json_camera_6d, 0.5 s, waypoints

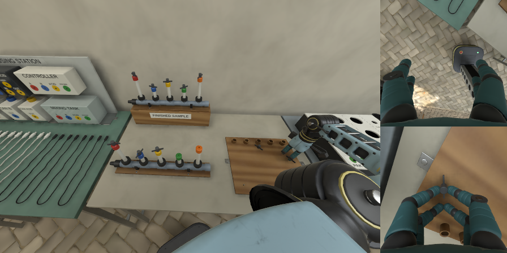R 487 140 640, 0 68 73, -86 38 -35, 9, tips 19 -12 131, 19 13 131, -19 7 128, -19 -7 128. L -463 236 218, 0 68 73, 87 -36 34, 112, tips 19 66 131, 19 -66 131, -19 -66 131, -19 66 131. Base. Head -29 47. Camera 1389, 0 -68 -73
{"right": {"position": [0.487, 0.140, 0.640], "rotation": [0.515, 0.626, -0.586, -0.857, 0.376, -0.352], "gripper": 0.009, "thumb": [0.019, -0.012, 0.131], "index": [0.019, 0.013, 0.131], "middle": [-0.019, 0.007, 0.128], "ring": [-0.019, -0.007, 0.128]}, "left": {"position": [-0.463, 0.236, 0.218], "rotation": [-0.491, -0.636, 0.596, 0.871, -0.357, 0.336], "gripper": 0.112, "thumb": [0.019, 0.066, 0.131], "index": [0.019, -0.066, 0.131], "middle": [-0.019, -0.066, 0.131], "ring": [-0.019, 0.066, 0.131]}, "base": [0.000, 0.000, 0.000], "head": [-0.513, 0.818]}

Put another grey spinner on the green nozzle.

{"right": {"position": [0.462, 0.093, 0.587], "rotation": [0.538, 0.616, -0.575, -0.843, 0.393, -0.368], "gripper": 0.000, "thumb": [0.019, -0.008, 0.129], "index": [0.019, 0.005, 0.128], "middle": [-0.019, 0.006, 0.127], "ring": [-0.019, -0.006, 0.127]}, "left": {"position": [-0.463, 0.236, 0.218], "rotation": [-0.491, -0.635, 0.596, 0.871, -0.358, 0.335], "gripper": 0.112, "thumb": [0.019, 0.066, 0.131], "index": [0.019, -0.066, 0.131], "middle": [-0.019, -0.066, 0.131], "ring": [-0.019, 0.066, 0.131]}, "base": [0.000, 0.000, 0.000], "head": [-0.511, 0.818]}
